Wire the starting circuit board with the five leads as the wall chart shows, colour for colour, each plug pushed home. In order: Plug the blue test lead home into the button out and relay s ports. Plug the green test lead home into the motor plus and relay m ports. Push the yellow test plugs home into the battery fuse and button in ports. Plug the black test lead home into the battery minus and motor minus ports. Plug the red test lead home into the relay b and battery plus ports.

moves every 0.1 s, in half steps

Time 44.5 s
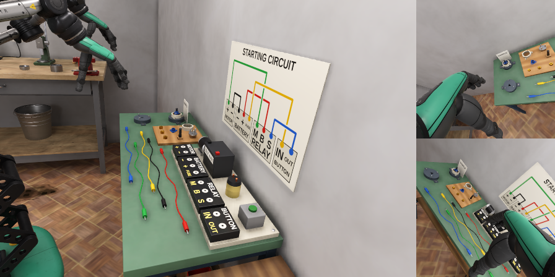C524 R428546429500600500576500565096t515488623i521606624m504606625r487607622l472604602e362520347 L391533527499600500424500435096t515512623i521394624m504394625r487393622l472396602e305521550

hold
Lm500502500
Li498500500m500519499r500511501l500502501
Li496500500m500544485r500542494l502524507
Li495500500m502556462r502564467l506554496
Li496500500m502543456r503553448l507562468
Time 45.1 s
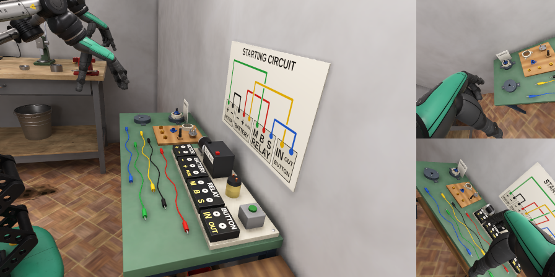C524 R428546429500600500576500565096t515488623i521606624m504606625r487607622l472604602e362520347 L391533527499600500424500435077t515512623i517395624m505446601r488448605l476435606e305521550

Lm502519467r502525453l504540454
Lm501505486
Lm500501493r500500492l501500485
Lm500500495l501500497
Rm500498500 Lr500500498l501500498
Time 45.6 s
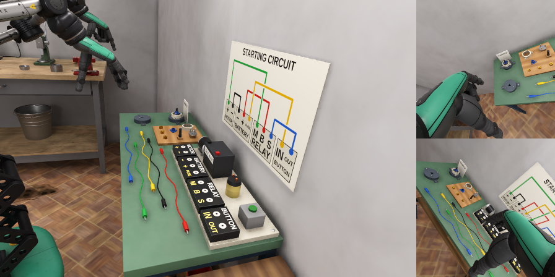C524 R428546429500600500576500565096t515488623i521606624m504606625r487607622l472604602e362520347 L391533527499600500424500435072t515512623i515395624m506456575r490460567l479461563e305521550

Ri498500500m500481499r500489501l500498501
Ri496500500m500456485r500458494l502476507 Ll500500498
Ri495500500m502444462r502436467l506446496 Ll500500498
Rm502457456r503447447l507438468
Ri498500500m502481467r502475452l504460454
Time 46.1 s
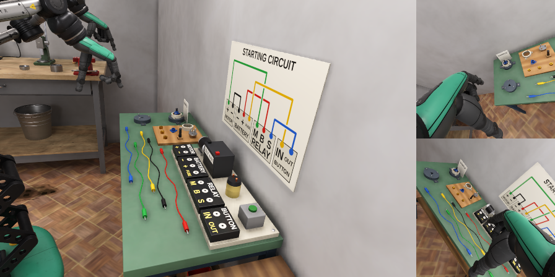C524 R428546429500600500576500565072t515488623i516604624m506546586r490540582l478542588e362520347 L391533527499600500424500435072t515512623i515395624m506456574r490460566l478461560e305521550

Rm501495486
Rm500498493l501500485
Rm500500495r500500498l501500497
Rl501500498 B501497497
B503488488
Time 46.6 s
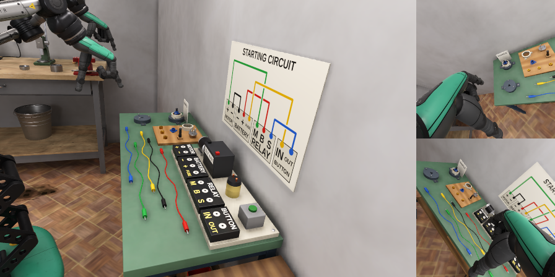C524 R428545428500600500576500565072t515488623i516605624m506544574r490540567l479539562e362520347 L391533527500600500424500435072t515512623i515395624m506456574r490460566l478461560e306521549

Rl501500498 B506476475
Rl500500498 B508464462
B510453451
B511444443
B513438437
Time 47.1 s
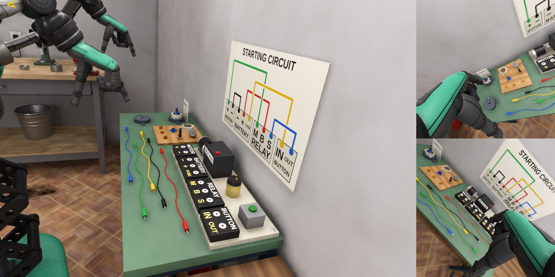C524 R442546392500600500585500552072t515488623i516605624m506544574r490540567l478539560e364520325 L422533495499600500415500448072t515512623i515395624m506456574r490460566l478461560e336521534

B513435433
B513434431
B512435432
B512439436
R496498500 B511445443
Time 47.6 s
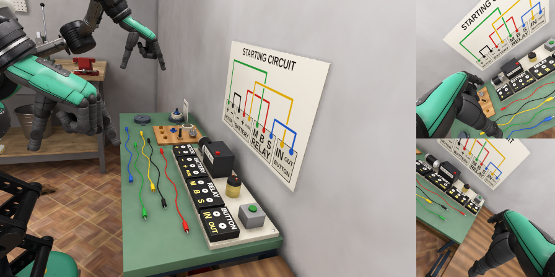C524 R452546335500600500595500530072t515488623i516605624m506544574r490540567l478539560e359520290 L457533440499600501405500470072t515512623i515395624m506456574r490460566l478461560e383521499

B510454452
B508464462
B506476474
B503488486
hold
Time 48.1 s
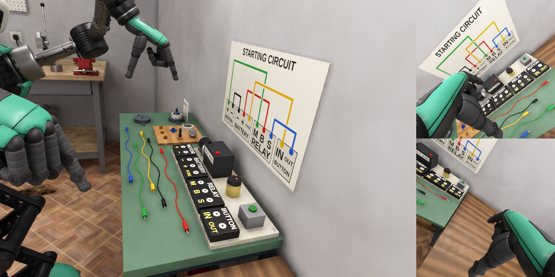C524 R451546311500600501598500520072t515488623i516605624m506544574r490540567l478539560e353520272 L467533414499600501402500480072t515512623i515395624m506456574r490460566l478461560e402521477

hold
hold
hold
hold
Re505508496
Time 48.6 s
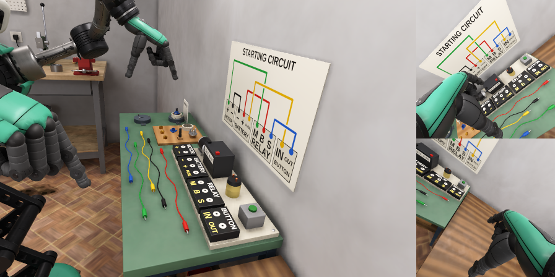C524 R451546312500600500598500520072t515488623i516605624m506544574r490540567l478539560e353520272 L467533415500600501402500480072t515512623i515395624m506456574r490460566l478461560e402521477

Re518530486
Re532552478
Re538560477
Re538556482
Re538552486
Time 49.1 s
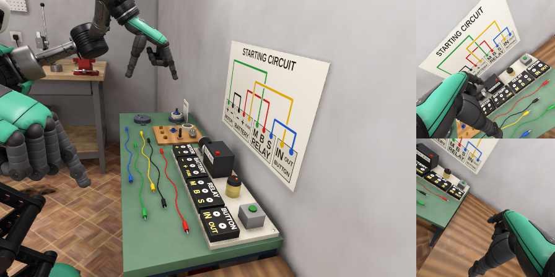C524 R451546312500600500598500520072t515488623i516605624m506544574r490540567l478539560e360532268 L466533416500600500402500480072t515512623i515395624m506456574r490460566l478461560e402521477

Re535544491
R499498503e534540494
Re531536496
Re528528499
Re522524499
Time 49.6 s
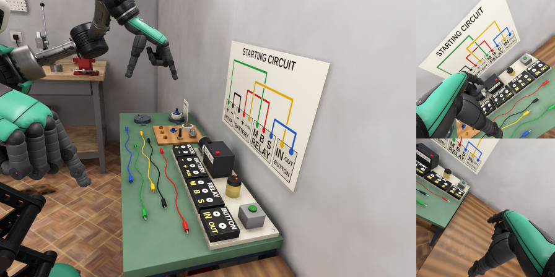C524 R451546312500600500598500520072t515488623i516605624m506544574r490540567l478539560e368542266 L466533416500600500402500480072t515512623i515395624m506456574r490460566l478461560e402521477

Re524524501
R500498500e520520500
Re517520499
hold
Re515514500
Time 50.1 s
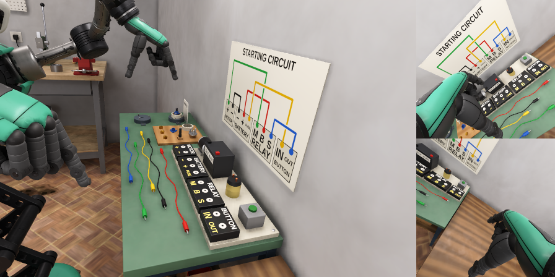C524 R451546312500600500598500520072t515488623i516605624m506544574r490540567l478539560e372547266 L466533416500600500402500480072t515512623i515395624m506456574r490460566l478461560e402521477

hold
Re515514500
R499500503t500505501i499496501 L497500503t500495501i500510501
R498504512t500510501i499490501 L494506511t500490501i500515501
R498512525497498499500t500511501i500489501 L488512523t500489501i500516497e486500528
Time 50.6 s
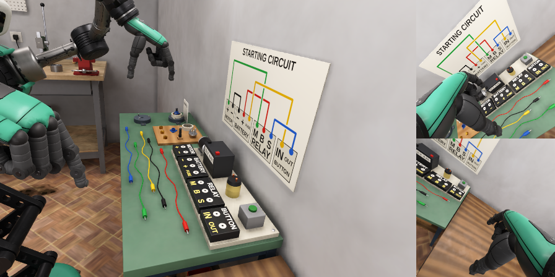C524 R451546313500600500598500520061t515495624i515598625m506544574r490540567l478539560e375549266 L466534417500600501402500480059t515505624i515407625m506456574r490460566l478461560e402522478

R497522543t500511500i500487497e509498501 L480526539503498501500t500489500i500513489e475496543
R496530563496498500500t500511495i500487490 L471538558504498500500t500489495i501513483e466506558
R496540582495498498500t500512487i501486483 L463554577505498502500t500488487i501511486e459524572
R497550599493496499500t500512483i501489485 L459562592508498503500t501488483i501510492
R495556611492496497500t501509487i502490492 L453570603508496503500t501491486i501510498
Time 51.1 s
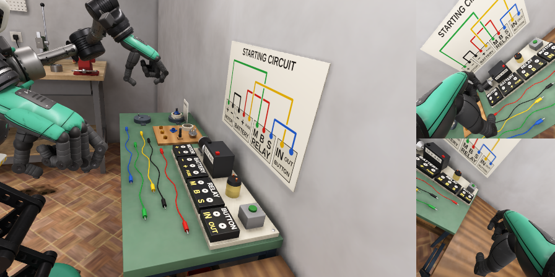C524 R450556333501600495597500523032t516513611i516577608m506544574r490540567l478539560e380547267 L457546435499600506402500478030t516487611i517426607m506456574r490460566l478461560e393526494

R493562616490496498500t501511493i501490498 L449574609508496503500t501489493i501511500
R494560618492498497500t501511497i501488500 L447574610510496502500t500489498i500504501
R494560618492496497500t501511499i500495500 L447574610511498504500t501488499i501505500
R494560618492496497500t501509500i501495500 L447574610511498504500t501491500
R494560618492496497500t500503500i500498499e612472583 L447574610509496505500t500501499i501506498r500500499l501500499
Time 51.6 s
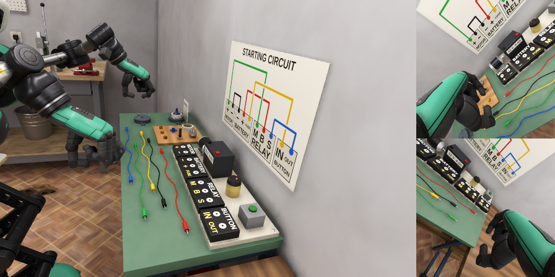C524 R450572363503599486597500526012t517528607i518566608m506544574r490540567l478539560e405540278 L444565464497599514403500475011t517471606i518436608m506456574r490460566l478461560e370539514

R494560618492498497500t500502498i502489496m500500498r500501498l501500498e604472601 L447574610510496502500t500505500i500501500r501500500
R494560618492498497500t500497500i500499500m500500501r500500499l501500499e596474613 L447576610510496502500t500499500
R494560618492496497500t500501500i500500501m500500501e587484622 L447576610510498502500t500497500
R494560618492496497500t501509497i501495498m500500499r500500499l500500499e575492633 L447572610510498502500r499500500
R493562616492496497500t500502500i499502501m500500501r500500501l500500501e561504637 L446576608511496504500t500497498i500504498
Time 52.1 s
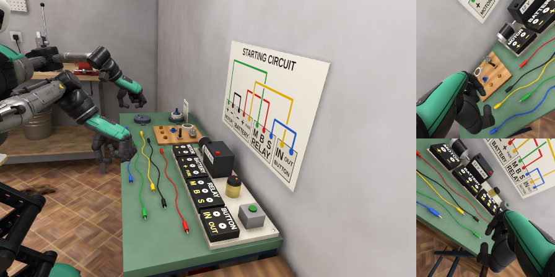C524 R449587390506598479596500528008t517530606i518562607m506544574r490540565l479539559e429534308 L432583490495598521404500473010t517472606i518436608m506456574r491460566l479461559e339547520

R496560613492496497500i499502501e545510635 L449574605509496505500t501489495i502512494m500500497r499500498l500500498
R497556606492498497500i499505502m500500501r500500501l500500501 L453568598508498503500t500499500i499499500m500500501r500499500l500500501
R496552591492498497500 L458560585509498501500i499496502m500500501r500500501l500500501
R497544573495498498500 L466552567509498501500t500505503r500500501
R498534551497498497500 L475540548507500501500
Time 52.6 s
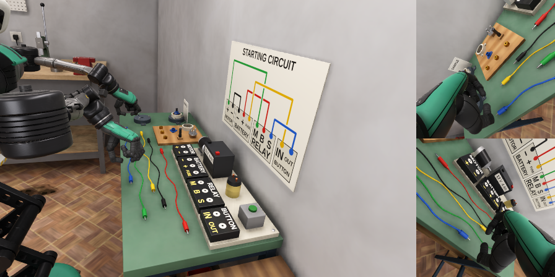C524 R448602417508596472595500530009t517530606i518564608m506544574r490540566l478539560e437539339 L420601516492596528404500471008t517470606i518437608m506456574r490460566l479461560e319548517

R501524528497500499500 L487528525
R500516511 L495518509503500501500
R501508502
L500500500
hold
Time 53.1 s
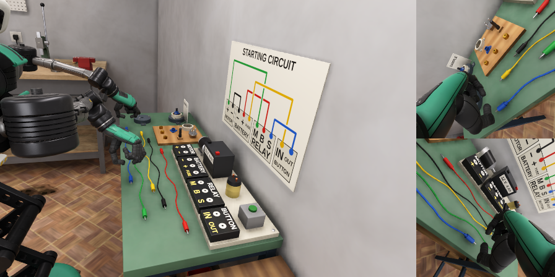C524 R448605419509595471596500530009t517530606i518564608m506544574r490540566l478539560e437541344 L419604518491595530404500471009t518470606i518436608m506456574r490460566l479461560e317548516

hold
hold
R499510503479500492500 L498510501515500504500
R500524504456500484500e485492587 L496520500531498511500
R498536510441500480500e475504615 L494528501538498512500
R499540509441500480500e473538605 L494530502538498512500
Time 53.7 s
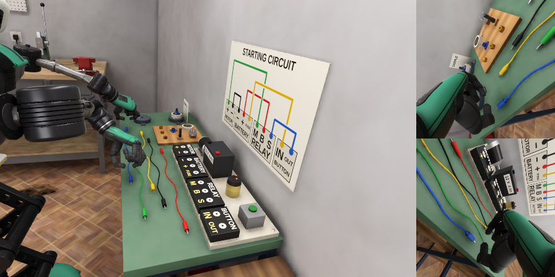C524 R449608419516584448596500529009t517530606i518564608m506544574r490540566l478539560e435540358 L418607519486588545404500470009t518470606i518436608m506456574r490460566l479461560e322548518

R499542507454498485500e478558575 L494536501540498513500
R499536503469498489500e483556542 L494536501540498513500
R500526500e491540519 L497534497529498512500
R497522499e496530506 L497528497518498507500
R497514499500502500500e501522497 L501526493511500504500e535502507
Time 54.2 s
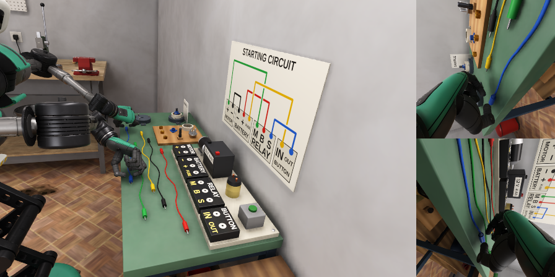C524 R448616420522567429595500530009t517530606i518564608m506544574r490540566l478539560e431552369 L416616519478570568405500469009t518470606i518436608m506456574r490460566l479461560e334552520

R495506498e499518498 L502522495506500504500e537482506
R493508499500502500500e499520498 L503516501506500504500e537472504
R496512500e499522498 L498518505506498504500e531472502
R497516499t500505500i500495500e499520498 L497516508t500495500i501505500e522480501
hold
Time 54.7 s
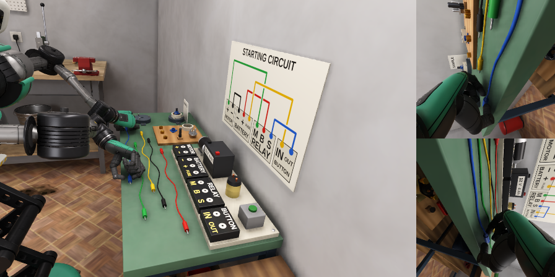C524 R447619419522567429596499529008t517530606i518564608m506544574r490540566l478539560e431557369 L417619520477566571405500469008t517469606i518437607m506456574r490460566l479461560e341548520

hold
Ri501495500 Li500505500
Ri501495500
Rt501501500 Lt500499500i500505500
R497510499t501502500i501495500 Lt501498500i501505500
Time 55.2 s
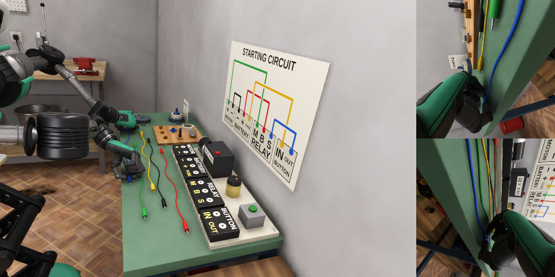C524 R448618419522567429596499528003t517535606i518562608m506544574r490540566l478539560e431557369 L417619520477567571405500469002t517465606i518441608m506456574r490460566l479461560e341548520

Ri501495500 Lt500502500i500503500
Rt501502500i501495500 L494510501t501500499i501503499l500500499
Ri501494500 Lt501496497i501505497m500500497r500500497l500500497
Rt500502500i500499499 Lt501493496i501507496l501500497
Lm500500497r500500497
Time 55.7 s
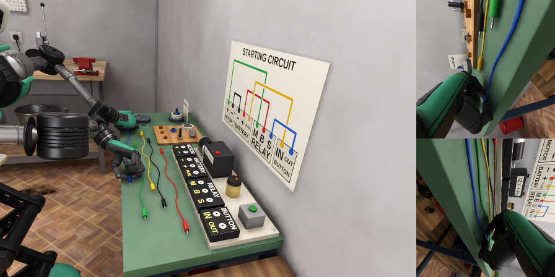C524 R448618420522567429596499528001t517536606i518561608m506543574r490540566l478539560e431557369 L417619520477567571405500468000t518464605i518442607m506456572r490460564l479461558e341548520

Rt501499499i501497498 Li501507497m500500497r500500497l501499497
Rt501501498i501493498m500500498r500501498l501501498 Lm500500497
Rt502503498i502490497m500500497r500500497 Lm500500497r500500497
Rt501505498m500500497l501500497 Lm500500497r500499497l500500498
R497506499t501505498m500500497r500500497l501500497 L496506500
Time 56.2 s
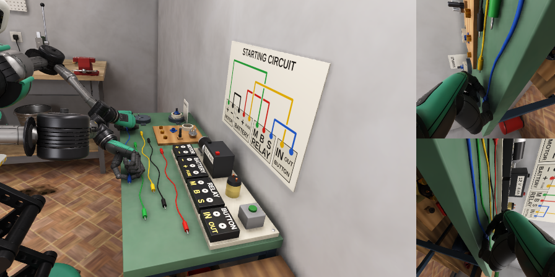C524 R448619419522567429596499528000t518537605i518560607m506544571r490540564l479540558e431558369 L417619520477567571405500468000t518464605i518442607m506456568r490460560l479460554e341548520

R497500499m500500497r500500497 L496500500m500500497r500499497l500499498
R497490499m500500497r500500497l500500498 L494490501
R497476499m500500497r500500497l500500498e503474501 L494476501500502500500t500494498i501507497m500500497r500499498l500499498
R499472498m500500497l500500498e502468504 L496472500t500496499i501505498m500499498
R497482499t500503498i500496498m500500497r500501497l500501498 Lt500498500i500503499r500499499l500499499
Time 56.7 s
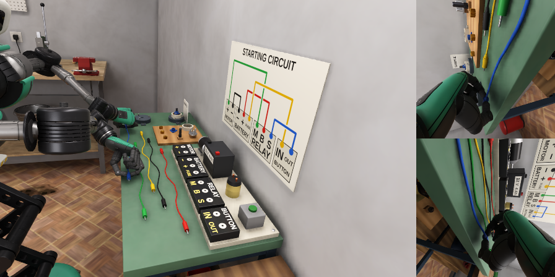C524 R447615419522567429596500529000t518537606i519559608m506544567r490540560l479540554e431554368 L416615520477567571405500469001t517465605i518443608m506456564r490459557l478459551e336550520

Rt500502499i500497499m500500497l500501498 Lm500499500r499499500
Rm500501498 Lm500500501l500500501
Rm500501500r500502499 L500500500t501497499r500499501
R501498502t500504498i501496498 L499496498t501495498i501505498m500500501
R499492503t500506497i501494497m500501500l500501500 L500488496t501493497i502507497
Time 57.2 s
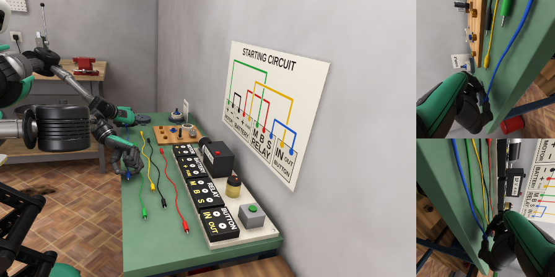C524 R447614419521567429596500529000t518536606i518559608m506545564r490542557l479541552e431553368 L416614520477567571405500469001t518465606i518443608m506455564r490458557l478459552e336550520

R501482502503502501500m500500499r499501499l500501499 L505478487497500499500m500500499r500500499l501500499
R506470498510502502500t501507497i501493497 L515468474492498497500i501507496
R515460489519504505500m500500499e517474458 L528460458482496493500r500499499e520490500
R528456473530508509500e523454436 L539456440471492488500
R540452457540514511500e525446411 L549454420461488486500
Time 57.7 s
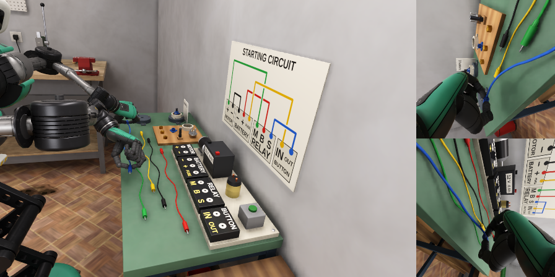C524 R450607418517576437597500526000t518536606i518558608m506545563r490543556l478542551e434547361 L421607511478576561406500466001t518465606i518443608m506455563r490457556l479459551e340548520

R548448445546520511500i501493496e524470383 L564446405455484482500t501492496i502508496r499500499l500499500
R554448438550524511500t501509496i502491495e517494371 L570444394452480479500
R559450434551528508500t501511495i502490494e506506367 L574446388452478475500t501490496i502509495
R562452432553528506500t501512493i502488493e493508368 L573452386454478474500t501489495i501510494
R563458429554528503500t501511494i502489493m500500499e482510371 L575458385453478472500t501487494i501512493
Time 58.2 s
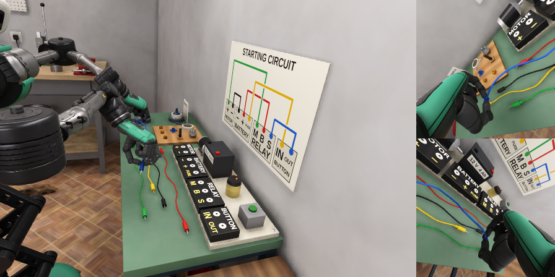C524 R463595403501597475600500504000t518537606i518558608m506545563r490543556l478542551e437544329 L439595483488597523413500451000t518464606i519443608m506455563r489457556l478458551e359537517

R564464427552528499500t501507497i502493496r500501499 L574466383454478470500t501486492i502513491
R566474426551528498500t501506497 L575474381456478469500t501484491i503515490
R569478427552528495500i501493496r500500499 L577478380458478468500t502485491
R568486425553526492500 L577484380459478465500
R568492425552526489500e441520408 L577490380460478463500
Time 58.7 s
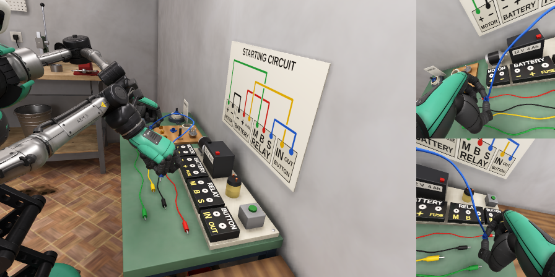C524 R481588386504598522598500480000t518536606i518558608m506545562r490543556l478542551e426549299 L459588450514598484425500434000t518464606i519443608m506455563r489457556l478458551e379533508

R568496425550528485500e439518419 L577494380461478460500
R569500427549528483500t501507496e444518435 L577498380466478460500
R571506428545528483500t501509495i502491495e449518448 L577502380468478461500e585514418
R573510432538526486500t501511494i502490494 L579504379475478467500e586514400
R575510435528524488500t501512493i502488493 L580502381483478475500
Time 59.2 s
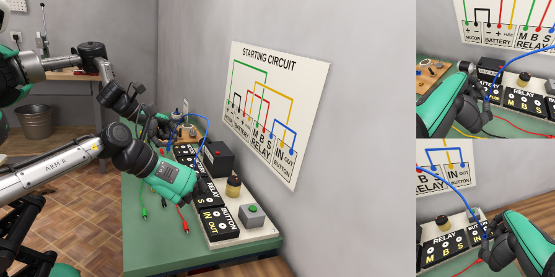C524 R500588368527579555590500456000t518537606i518558608m506545562r490543556l478542551e413554284 L480587417547580463439499421000t518464606i519443608m506455563r489457556l478458551e400536488

R569522449516522491500t501513492i502487492 L574508388490482482500
R562532473507516495500t501515491i503486491 L567506402495486489500
R550540496502510499500 L556512424500492496500
R534540509500506500500t502515492i497486491 L547518447501496497500
R520532511 L535524470
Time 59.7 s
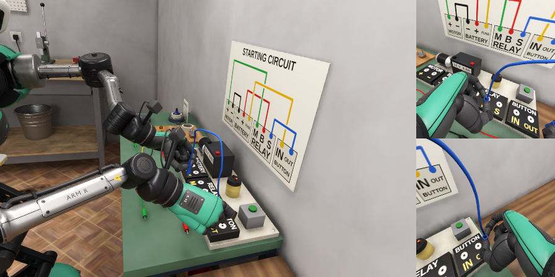C524 R515596361536574556584500446000t516537606i520558608m506545562r490543556l478542551e416558287 L496590393557574464448499415000t518464606i519443608m506455563r489457556l478458551e413542461

R511522511t504513493i502486491 L520522491
R505510507t504509496i501490494 L510516502t502486492i503514491
R500504504t503507497i501493496 Lt501491495i501510494m500499499l500500499
Lt501493497i502507496
Ri501493496 L499500503
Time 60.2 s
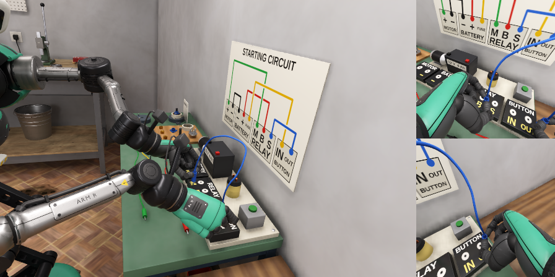C524 R516599363537574556584500445000t518536607i518558608m506545562r490543556l478542551e417560289 L499593391557574465448500415001t518465607i518443608m506455562r489457556l478458550e414544458

hold
Ll501500501
hold
R499498503 L499498503
hold
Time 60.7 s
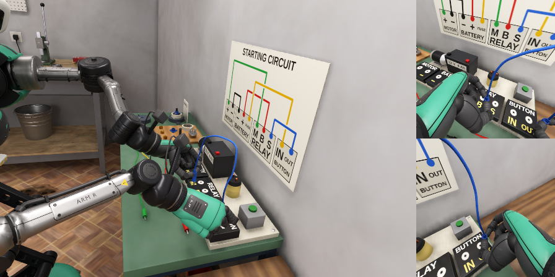C524 R516599363537574556584500445000t518536607i518558608m506545562r490543556l478542551e417560289 L499593392558574465448500415001t518464607i520443608m506454562r489457556l478458551e414544458

hold
hold
R507502510500500496500
R515508520499500492500
R516514522
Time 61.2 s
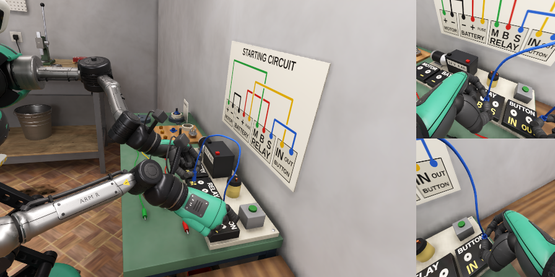C524 R518600365539573556584497445000t518536607i518558608m506545562r490543556l478542551e419561291 L499593392558574465448500415001t518464607i520443608m506454562r489457556l478458551e414544458

R510516513e510502513
R503520507
R500520500
R499516498
hold
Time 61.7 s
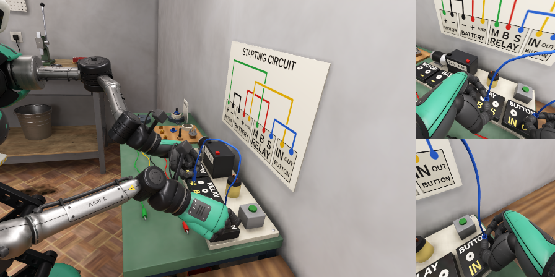C524 R519604367540573556584496445000t519536607i518558608m506545562r490543556l478542551e420562293 L499593392558574465448500415001t518464607i520443608m506454562r489457556l478458551e413544458

Rt500509495i502492495
Rt500511494i502490494
Rt500512493i502489493
R498504501t500513492i502488493
R500510500t501515491i503486492
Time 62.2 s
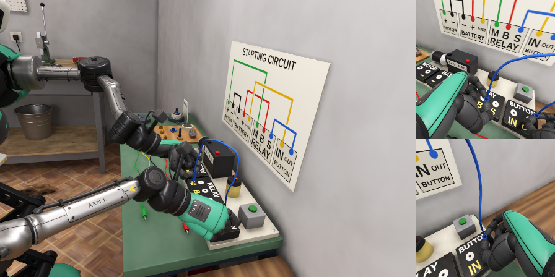C524 R519604367540573556584496445000t518536606i518558608m506545562r490543556l478542551e420562293 L499593392558574465448500415001t518464607i520443608m506454562r489457556l478458551e413544458

R501514502t501516490i503486491
R501514502 L500500500
Rt500511494i502490494
R500508500t500502499i500497499
R500504500t500499500i499500500
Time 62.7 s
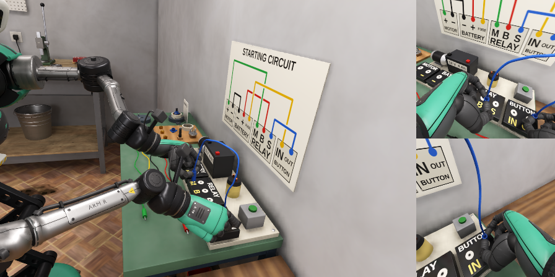C524 R519606367540573556584496445000t519536606i518558608m506545562r490543556l478542551e420563293 L498593392558574465448500415001t518464607i520443608m506454562r489457556l478458551e413544458

R500498500t500498500i500501500
R501490502t500497500i500503500
R502486504502500504500t500497500i500503500
R502486504502500506500t500496501i499504500
R503490501i499503500m500499504r500499504l500499503
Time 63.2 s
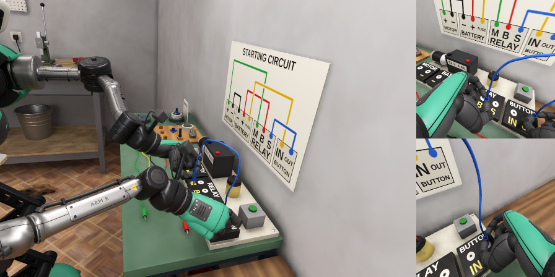C524 R519604367538573556584499445006t518533606i518562608m506545562r490543556l478542551e421562294 L499593392558574465448500415001t518464607i520443608m506454562r489457556l478458551e413544458

Rt499498500m500498507
Rm500499509r500498507l501498506
Rm500499507
R498498501t500504500i501496500m500500506r500499506l501499505
R499490503t500505500i501495500
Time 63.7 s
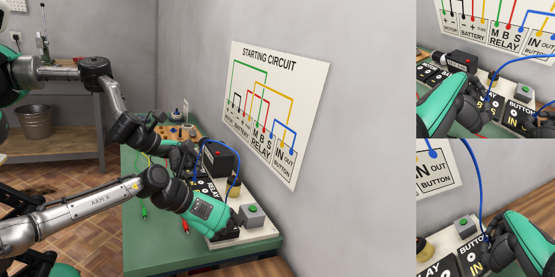C524 R520604367538574556584499445007t518531606i518563608m506543573r490541563l479539558e421562294 L499593392558574465448500415001t518464607i520443608m506454562r489457556l478458551e413544458

R499486503i501495500
R501488502i500495500
R500496500i500495500
Rt500501500i500495500
Rt500502500i501495499
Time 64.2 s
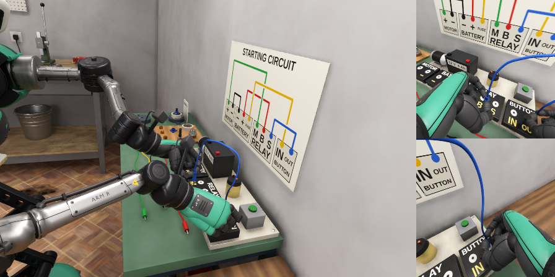C524 R520602367538573556584499445000t518536606i519556608m506543575r490541566l479539559e421561294 L499593392558574465448500415001t518464607i520443608m506454562r489457556l478458551e413544458

R500502500t500503500i500499499
R498504501t500499500i500498499
R498506501t501502498i501495498m500500499r500500499l500500499
R500510500t501505497i502492496m500500497r500500497l500500497
R500516500t501507496i502491495l501500497
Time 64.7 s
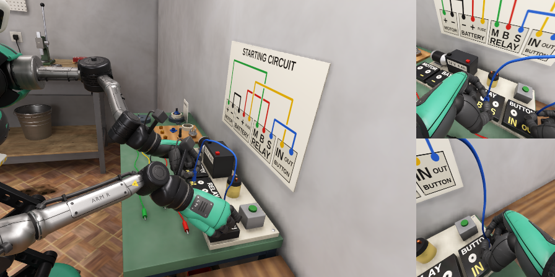C524 R520602367538573556584499445000t518537606i519553608m506543573r490541565l478539558e421561294 L499593392558574465448500415001t518464607i520443608m506454562r489457556l478458551e413544458

R498524501m500500497r500500497
R498532501499500503500m500500497r500500497l501501498
R500538500m500500497l501500498
Rm500500497r500500497l500500498
R497530499i500493497m500500497l500500498
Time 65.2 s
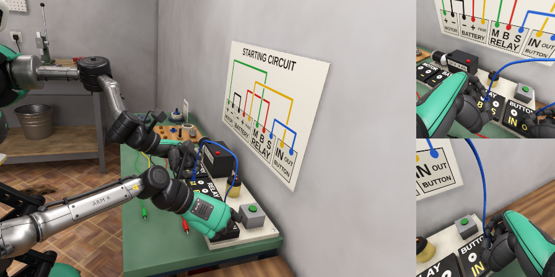C524 R520604368538573557584499445000t519538604i521553606m506543569r490540561l479540555e421563294 L498593392558574465448500415001t518464607i520443608m506454562r489457556l478458551e413544458

Rm500500497r500501497l500500498
hold
R497528497m500500497l500500498
R497516497t499503500i500496499m500500501r500500501l500501500e502494499
R497500497t499497502i499503501m500500505r500499504l500500503
R496478495t498493503i498509501m500499507l500501505 L506500498
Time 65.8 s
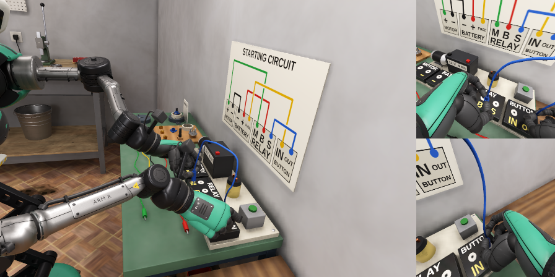C524 R520604368537574556584499445000t519538604i520554607m506543567r490541559l478540553e421561294 L498594392558574465448500415001t518464607i520443608m506454562r489457556l478458551e414545458

R491456489t499491503i498511501m500500506l500499506 L507498495500498500500
R473446464502494499500i497509500m500501505r500500502 L516496487500494500500
R454456439502490499500t500497500i499504500r500500502 L526498480500490500500e508518449
R439474439500486500500i499500500r500500502 L534510488500486500500e506534447
R434486457500484500500t500501499r500500502l501500501 L535524500500484500500t502493496i501508494e503542455
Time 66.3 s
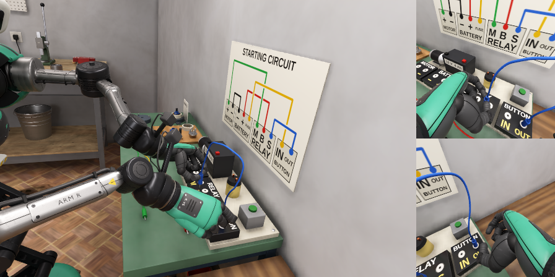C524 R511594358534574558587500450010t518529607i518565607m506544574r490540563l478539559e412556283 L504594389559574469453500412001t518464607i520443608m506454562r489457556l478458551e414548450

R452494479500486500500r500500502 L529528507500486500500i500508495e499538463
R478500494500488500500r500500502 L519526503500490500500t502492496i501509494e499532468
R496500502500492500500 L511514500t501492496i501508495
L504506498t500493497i501507496
hold
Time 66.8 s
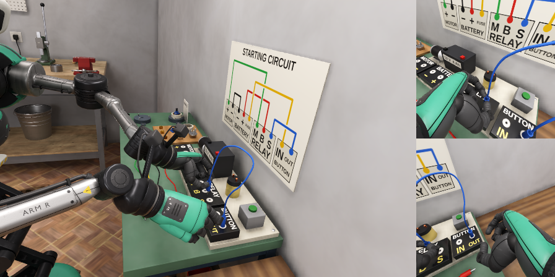C524 R505594356529574561591499458009t518530606i518564608m506544574r490540566l479539560e406555279 L509599390561574473460500408001t519465607i519443608m506454562r489457556l478458551e414554444

L497500499
hold
hold
hold
R500502500
